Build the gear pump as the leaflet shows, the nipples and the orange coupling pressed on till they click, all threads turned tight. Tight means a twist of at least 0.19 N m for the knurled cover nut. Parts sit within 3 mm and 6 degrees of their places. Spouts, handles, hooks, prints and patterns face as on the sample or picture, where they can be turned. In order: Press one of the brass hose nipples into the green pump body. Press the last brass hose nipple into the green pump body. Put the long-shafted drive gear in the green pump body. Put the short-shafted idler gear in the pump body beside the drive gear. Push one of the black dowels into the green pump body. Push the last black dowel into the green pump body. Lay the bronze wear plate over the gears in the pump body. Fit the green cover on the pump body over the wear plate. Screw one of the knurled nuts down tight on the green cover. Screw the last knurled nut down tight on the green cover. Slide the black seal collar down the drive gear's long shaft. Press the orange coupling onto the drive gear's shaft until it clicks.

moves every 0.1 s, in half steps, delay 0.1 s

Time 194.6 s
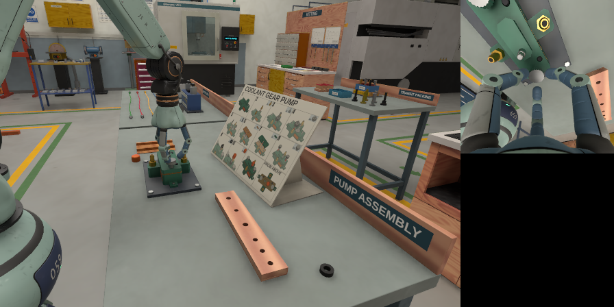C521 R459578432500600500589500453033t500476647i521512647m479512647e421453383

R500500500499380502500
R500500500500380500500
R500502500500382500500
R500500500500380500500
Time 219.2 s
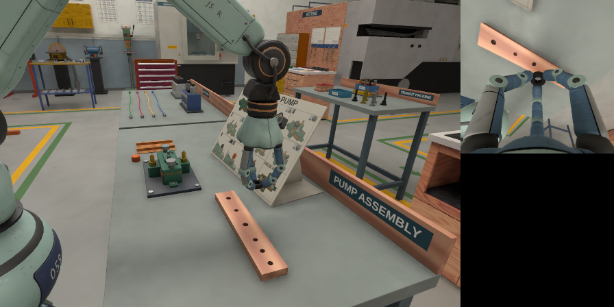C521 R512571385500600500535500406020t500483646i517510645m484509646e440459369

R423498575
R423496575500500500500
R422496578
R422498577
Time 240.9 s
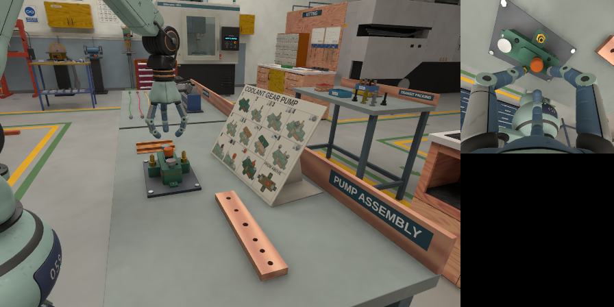C521 R455562443500600500534500406049t500467646i528517647m472517647e416451382

hold
R500500500
hold
hold
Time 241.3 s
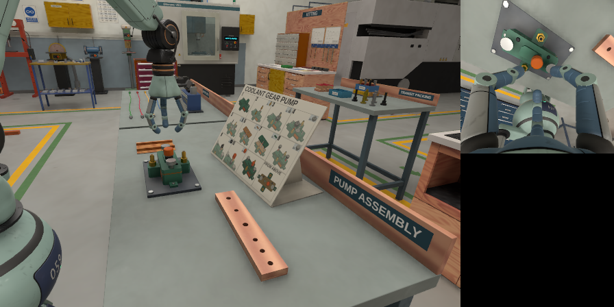C521 R455560443500600500534500406049t500467646i528517647m472517647e415450381

R500500500
hold
hold
hold
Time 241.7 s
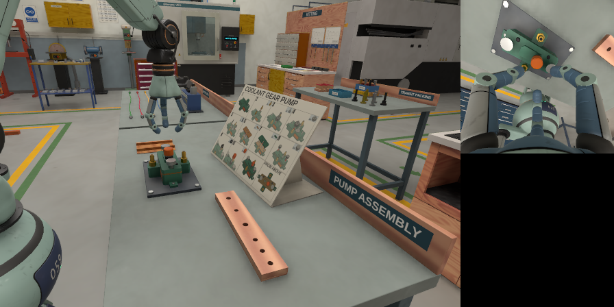C521 R455560443500600500534500406049t500467646i528517647m472517647e415450381

hold
hold
hold
hold
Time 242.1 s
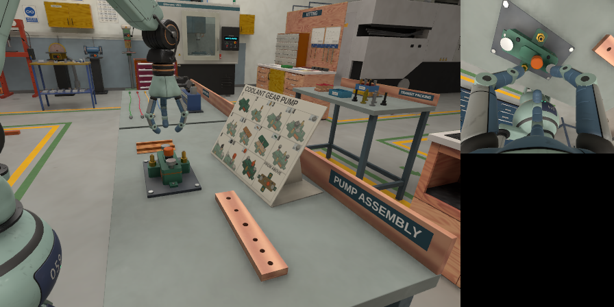C521 R455560443500600500534500406049t500467646i528517647m472517647e415450381

done
